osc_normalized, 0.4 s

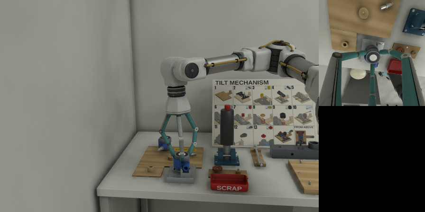R 566 -247 857, -5 0 -100, -100 -4 5, 48, tips 0 -26 198, 28 18 199, -27 18 199. Base. Camera 64 679 1277, 52 -82 -23, -85 -52 -3

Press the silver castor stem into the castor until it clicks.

[0.078, -0.464, 0.076, -0.007, -0.047, -0.129, 0.27, 0.000, -0.059, 0.007, 0.024, 0.006, 0.000, -0.028, 0.002, 0.001, 0.000, 0.000, 0.000]
